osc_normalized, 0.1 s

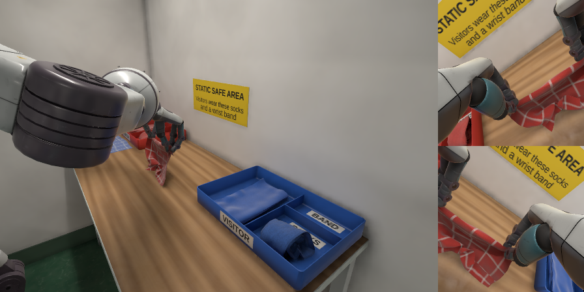R 649 -98 147, 0 0 -100, 100 7 0, 0, tips 22 48 153, 32 64 155, 5 58 153. L 652 91 147, 0 0 -100, -100 8 0, 0, tips 20 -50 153, 30 -59 154, 5 -62 154. Base. Camera 294 -886 477, 56 75 -36, 80 -59 1

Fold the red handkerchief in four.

[-0.010, -0.001, 0.069, 0.000, 0.000, 0.000, 1.00, 0.000, 0.000, 0.000, 0.000, 0.000, 0.000, 0.000, 0.000, 0.000, -0.011, -0.001, 0.062, 0.000, 0.000, 0.000, 1.00, 0.000, 0.000, 0.000, 0.000, 0.000, 0.000, 0.000, 0.000, 0.000, 0.000, 0.000, 0.000]
